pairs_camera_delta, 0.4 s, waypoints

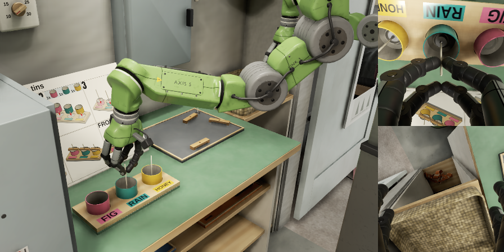R 344 -216 1374, -1 89 45, -91 18 -38, 126, tips 18 -74 147, 18 74 147, -18 74 147, -18 -74 147. L -175 102 972, -17 81 56, -67 33 -67, 0, tips 18 8 146, 18 -8 147, -18 -6 146, -18 8 147. Base. Camera 624, 1 -89 -45

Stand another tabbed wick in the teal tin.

R: position x=+0 y=+0 z=+0 | L: position x=-2 y=+5 z=+3 rotation rx=-0.1 ry=+0.1 rz=+0.4 grip=-1 thumb thumb_x=+0 thumb_y=-1 thumb_z=-1 index index_x=+0 index_y=+2 index_z=-1 middle middle_x=+0 middle_y=+2 middle_z=-1 ring ring_x=+0 ring_y=-2 ring_z=-1 | base forward=+0 left=+0 turn_left=+0.0
